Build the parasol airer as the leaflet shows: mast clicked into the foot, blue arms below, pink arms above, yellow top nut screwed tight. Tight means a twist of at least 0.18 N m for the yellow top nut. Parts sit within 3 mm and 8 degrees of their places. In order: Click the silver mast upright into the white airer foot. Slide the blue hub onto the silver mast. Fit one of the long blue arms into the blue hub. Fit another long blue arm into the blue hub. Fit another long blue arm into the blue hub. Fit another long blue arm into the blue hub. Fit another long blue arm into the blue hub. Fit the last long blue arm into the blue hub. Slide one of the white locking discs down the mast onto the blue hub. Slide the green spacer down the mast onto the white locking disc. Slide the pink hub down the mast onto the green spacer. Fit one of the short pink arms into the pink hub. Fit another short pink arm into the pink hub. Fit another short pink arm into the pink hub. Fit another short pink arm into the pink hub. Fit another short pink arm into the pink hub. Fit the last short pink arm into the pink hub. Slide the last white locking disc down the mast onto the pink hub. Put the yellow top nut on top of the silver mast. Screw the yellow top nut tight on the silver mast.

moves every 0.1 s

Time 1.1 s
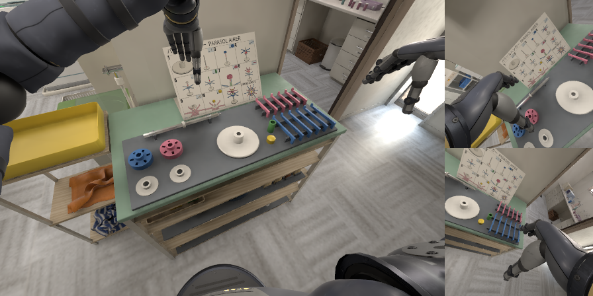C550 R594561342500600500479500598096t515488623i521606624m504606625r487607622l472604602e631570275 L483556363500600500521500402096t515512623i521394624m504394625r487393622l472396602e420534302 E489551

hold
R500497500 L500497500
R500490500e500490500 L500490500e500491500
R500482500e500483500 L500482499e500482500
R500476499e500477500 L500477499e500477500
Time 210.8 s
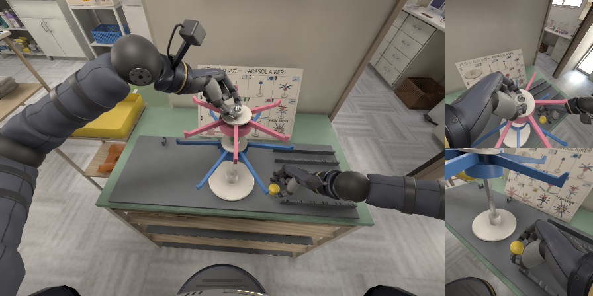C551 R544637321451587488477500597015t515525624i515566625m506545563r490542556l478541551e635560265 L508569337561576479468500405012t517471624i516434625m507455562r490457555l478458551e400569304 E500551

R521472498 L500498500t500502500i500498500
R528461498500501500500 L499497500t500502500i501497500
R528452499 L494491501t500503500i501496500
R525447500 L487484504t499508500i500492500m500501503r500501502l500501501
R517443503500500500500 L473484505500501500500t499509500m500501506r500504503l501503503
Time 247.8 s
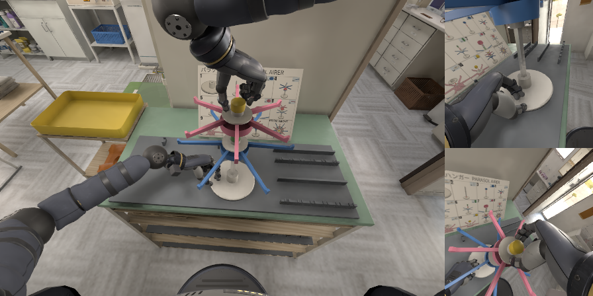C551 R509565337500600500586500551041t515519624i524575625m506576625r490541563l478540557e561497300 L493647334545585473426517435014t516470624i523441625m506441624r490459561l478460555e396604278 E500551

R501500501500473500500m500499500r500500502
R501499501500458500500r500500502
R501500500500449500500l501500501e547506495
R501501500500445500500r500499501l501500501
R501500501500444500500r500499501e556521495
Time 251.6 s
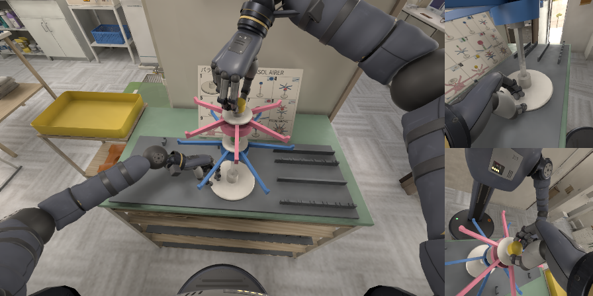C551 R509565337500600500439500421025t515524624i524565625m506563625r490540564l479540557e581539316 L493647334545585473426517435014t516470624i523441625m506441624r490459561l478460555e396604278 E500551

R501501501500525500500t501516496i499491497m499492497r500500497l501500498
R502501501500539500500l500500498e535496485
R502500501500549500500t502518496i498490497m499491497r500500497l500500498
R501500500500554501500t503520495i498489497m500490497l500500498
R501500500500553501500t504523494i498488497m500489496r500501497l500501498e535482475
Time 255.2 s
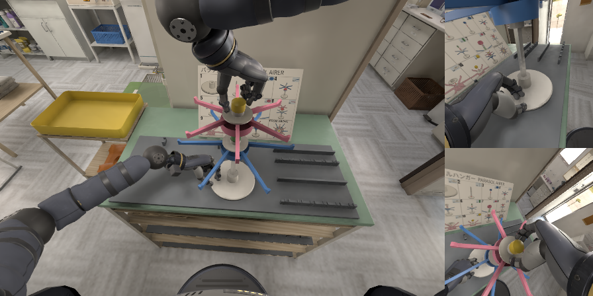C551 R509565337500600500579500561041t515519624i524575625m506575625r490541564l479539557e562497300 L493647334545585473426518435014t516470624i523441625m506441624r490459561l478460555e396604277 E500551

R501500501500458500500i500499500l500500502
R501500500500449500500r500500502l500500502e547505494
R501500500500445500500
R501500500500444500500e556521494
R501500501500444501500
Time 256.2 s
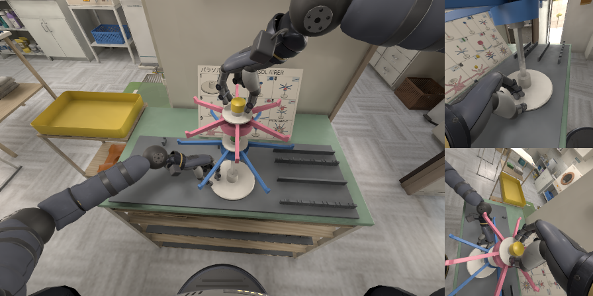C551 R509565337501600501416500554040t515519624i524574625m506574625r490541566l479539559e604520298 L493647334545585473426518435014t516470624i523441625m506441624r490459561l478460555e396604278 E500551

R501500501499454500500
R501502501500452500500
R500501501500449500500
R500501501499447500500
R499501501499445500500
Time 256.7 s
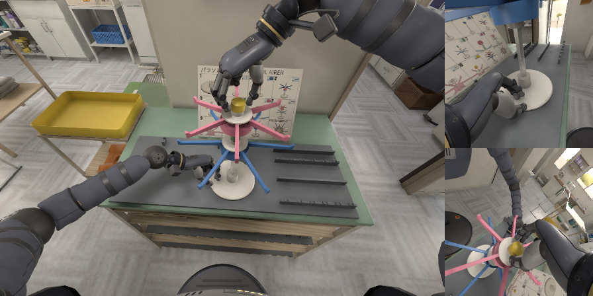C551 R509565337500600500403500474040t515519624i524574625m506574625r490541566l479539559e597537309 L492647334545585473426518435014t516470624i523441625m506441624r490459561l478460555e396604278 E500551

R499501501500449500500e459507521
R500501500500456500500
R500500500500471499500
R500500501500487499500
R501500501
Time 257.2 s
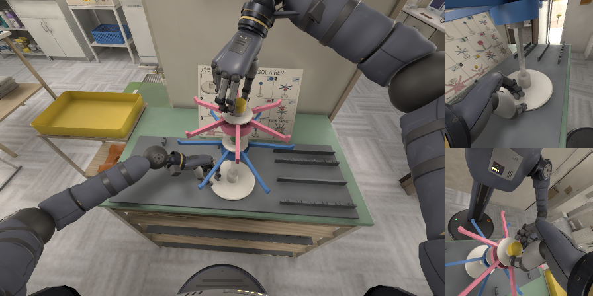C551 R509565337499600500440499420040t515519624i524574625m506574625r490541566l479539559e581540316 L493647334545585473426518435014t516470624i523441625m506441624r490459561l478460555e396604278 E500551

hold
hold
Rt500504500i500496500m500496500
hold
Rt500504500i500496500m500496500
Rt500499500i500496500m500496500
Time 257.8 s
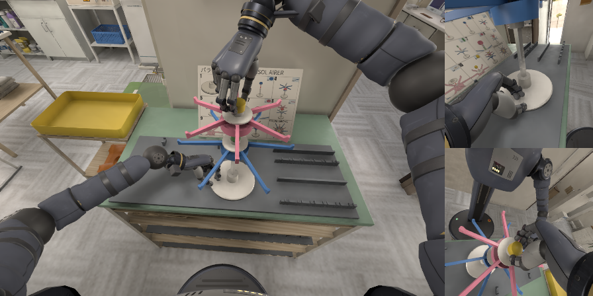C551 R509565337500600500439500421034t515522624i524570625m506570625r490541566l479539559e581540316 L493647334545585473426518435014t516470624i523441625m506441624r490459561l478460555e396604277 E500551

Ri500496500m500496500
Ri500496500m500496500
Ri500496500m500496500
Ri500496500m500496500
Ri500496500m500496500
Rt500502500i500499500m501500500
Rt500511498i499496498m500497498r500500498l500500499
Rt501520496i499492498m500493497r500500497l501500497
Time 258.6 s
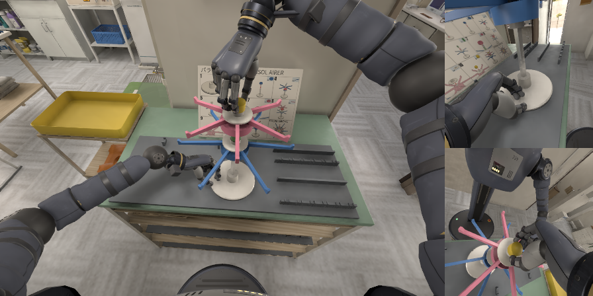C551 R509565337500600500439500421028t515521624i524564625m507564625r490541566l479539559e581540316 L493647334545585473426518435013t516469624i523441625m506441624r490459561l478460555e396604278 E500551

Rt502524494i498489497m499490496
Rt502522494i498489497m499490496r500500497l501501497
R500500501500510500500t502523494i498487496m499488496r500500497l501501497
R501501501500525500500t502524493e524497491
R501501501500539500500r499500497l500500498
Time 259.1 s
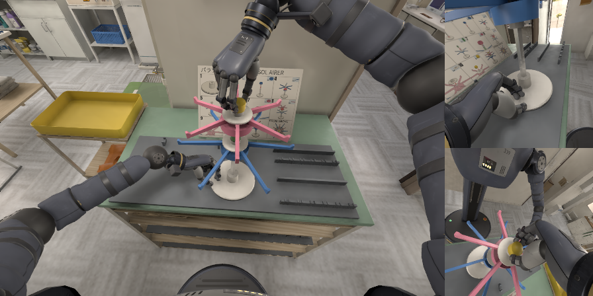C551 R509565337500600500426500432025t515523624i524563625m506563625r491541561l480540555e586539314 L493647334545585473426518435013t516469624i523441625m506441624r490459561l478460555e396604277 E500551

R501501502500549500500t502526492i498487496m500488495l500500498
R502501502500554500500r500500497l500500498e539488477
R502501501501554500500r500501497l500501498
R501500500501551501500e525471475
R501500500500548501500
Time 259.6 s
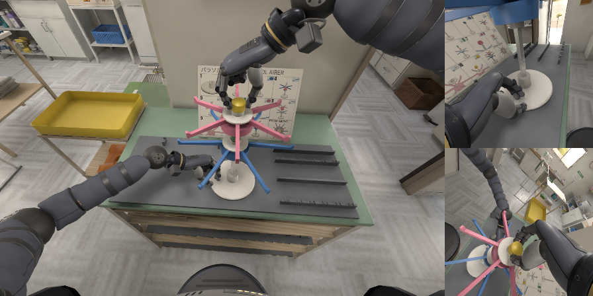C551 R509565338500600500402500520025t515524624i524563625m506563625r490541557l479541552e604531303 L493647334545585473426518435013t516469624i523441625m506441624r490459561l478460555e396604278 E500551

R501501500500546500500
R501500500500545500500m499487494r500501499l500501499e496468489
R500500499500545500500
R500500499500548500500
R500500499500551499500e466465501
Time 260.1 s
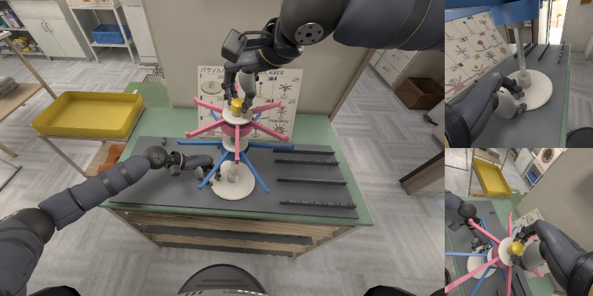C551 R509565337499600500452500588024t514524624i524563625m505564625r490542556l478542551e601515298 L493647334545585473426518435013t516470624i523441625m506441624r490459561l478460555e396604277 E500551

R499500499500554499500
R499500499500556499500e448468505
R499500499500557500500
R499500499500557499500t505524493r499501499e441476502
R498500499499554499500
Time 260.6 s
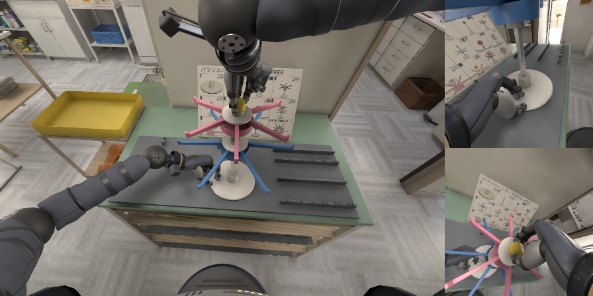C551 R509565338499600500550500586024t514524624i524563625m505564625r490542556l478542551e574499299 L492647334544585473426517435014t516470624i523441625m506441624r490459561l478460555e395604277 E500551

R498500499499546499500e455493503
R498500500499534499500
R498500500500518500500
hold
hold
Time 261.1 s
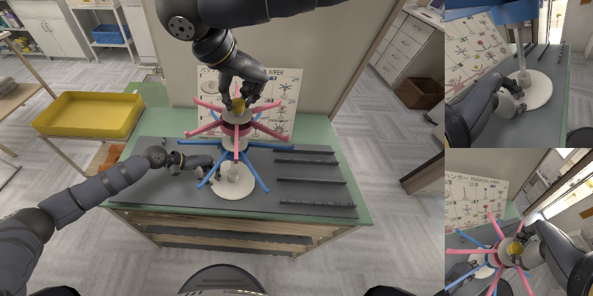C551 R510565338500600501586500551024t515524624i524564626m505564625r489543556l478542551e561498300 L492647334544585473426517435014t516470624i523441625m506441624r490459561l478460555e396604278 E500551

hold
Rt502515496i499491497m500492497
Rt500503500i500498500m500498500
Rt500499500i500501500m500501500
Rt500497500i500502500m500502500
Rt500496499i499503499m500503499
Rt500494500i499508500m500506500r500499501l500499501
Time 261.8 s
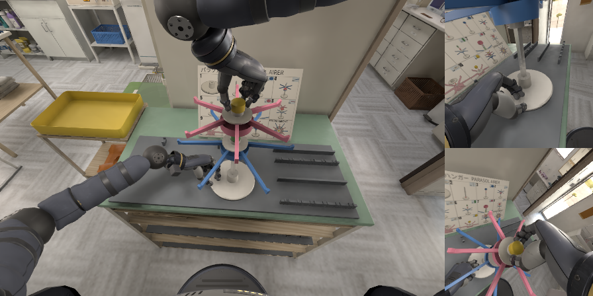C551 R509565337500600501586500551032t515521624i524568626m505569625r489543556l478542551e561498301 L493647334545585473426518435013t516469624i523441625m506441625r490459561l478460555e396604278 E500551

Rt500497500i499509499m501508499r500499502
Rm501507500r500498506l500499504
Ri500502500m501503500r500499504l501499504
Rt500501500m501500500r501497505l501499506
R501500500500494500500r501498504
